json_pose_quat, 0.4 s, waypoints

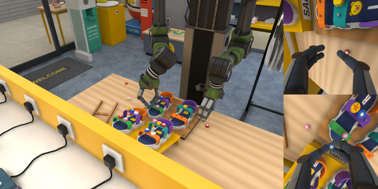R 475 -14 101, 3 -1 -100, -68 73 -2, 8, tips 0 -13 144, 12 12 146, -12 11 146. L 387 226 70, 54 -4 -84, -84 4 -55, 32, tips 0 25 145, 12 -24 147, -12 -24 147. Base. Camera 1102 439 691, -64 -51 -57, -60 80 -3
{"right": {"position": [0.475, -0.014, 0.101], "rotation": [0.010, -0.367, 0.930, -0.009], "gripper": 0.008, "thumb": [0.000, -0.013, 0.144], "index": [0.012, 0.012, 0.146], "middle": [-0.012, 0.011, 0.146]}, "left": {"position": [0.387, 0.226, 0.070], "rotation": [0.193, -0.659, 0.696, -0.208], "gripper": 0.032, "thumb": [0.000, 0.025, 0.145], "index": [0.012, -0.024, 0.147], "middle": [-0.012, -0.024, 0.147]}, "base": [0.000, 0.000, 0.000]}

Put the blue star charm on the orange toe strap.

{"right": {"position": [0.459, 0.036, 0.100], "rotation": [0.006, -0.457, 0.890, -0.006], "gripper": 0.000, "thumb": [0.000, -0.006, 0.141], "index": [0.012, 0.006, 0.144], "middle": [-0.012, 0.005, 0.144]}, "left": {"position": [0.389, 0.231, 0.064], "rotation": [0.151, -0.759, 0.587, -0.237], "index": [0.012, -0.024, 0.146]}}
